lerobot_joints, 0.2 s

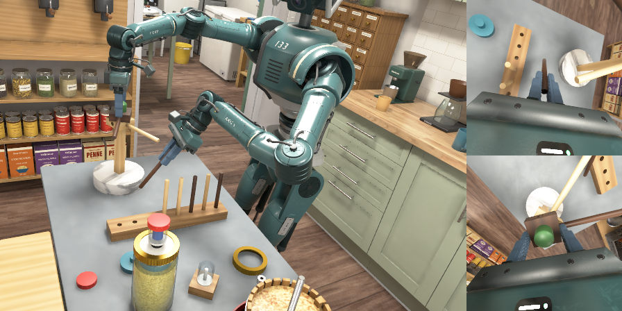R joints 99 -6 -110 41 -68 84 54, 581 13 1064, -1 0 -100, 18 98 0, 59. L joints 50 50 -66 124 36 -82 -98, 465 177 981, 54 -3 -84, 20 -96 17, 11. Torso joints 484. Base. Camera 637 1122 1518, -33 -82 -46, -94 29 16
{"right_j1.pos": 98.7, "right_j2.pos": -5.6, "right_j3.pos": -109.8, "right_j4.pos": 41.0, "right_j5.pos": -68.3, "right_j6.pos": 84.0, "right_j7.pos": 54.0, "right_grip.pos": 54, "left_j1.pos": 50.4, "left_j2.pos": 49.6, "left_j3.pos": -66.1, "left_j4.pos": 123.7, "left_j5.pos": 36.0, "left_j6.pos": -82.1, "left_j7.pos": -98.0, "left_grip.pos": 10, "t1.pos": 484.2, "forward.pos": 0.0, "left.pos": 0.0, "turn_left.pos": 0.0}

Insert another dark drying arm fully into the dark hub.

{"right_j1.pos": 98.9, "right_j2.pos": -5.5, "right_j3.pos": -109.7, "right_j4.pos": 41.1, "right_j5.pos": -68.2, "right_j6.pos": 84.1, "right_j7.pos": 54.0, "right_grip.pos": 45, "left_j1.pos": 46.0, "left_j2.pos": 49.1, "left_j3.pos": -69.0, "left_j4.pos": 129.8, "left_j5.pos": 20.7, "left_j6.pos": -81.5, "left_j7.pos": -90.4, "left_grip.pos": 0, "t1.pos": 484.4, "forward.pos": -0.1, "left.pos": -0.1, "turn_left.pos": 0.0}
